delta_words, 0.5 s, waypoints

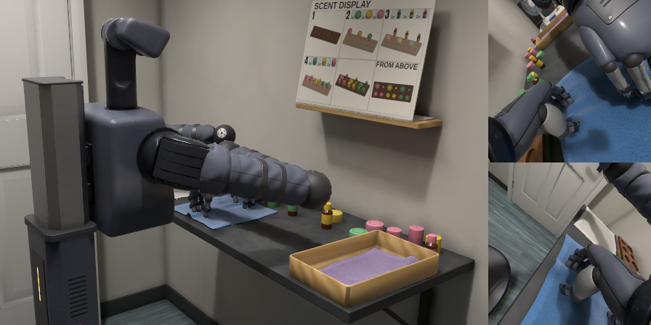R -121 526 1530, -1 100 1, -63 -2 77, 37, tips 15 22 124, 21 74 125, 4 75 125, -13 75 122, -28 77 110. L -3 526 1624, 1 100 -1, -63 1 77, 37, tips 15 -22 124, 21 -74 126, 4 -75 125, -13 -75 122, -28 -77 109. Base. Camera 1342, 0 24 97, 100 -1 0

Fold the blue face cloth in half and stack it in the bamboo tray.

R right 1 down 2 near 1 tipaway 0 close 14t500508499i500494499m500496499r500492500l500493500 L down 2 away 1 tipaway 0 close 11t500494499i500506499m500503500r500507500l500506500
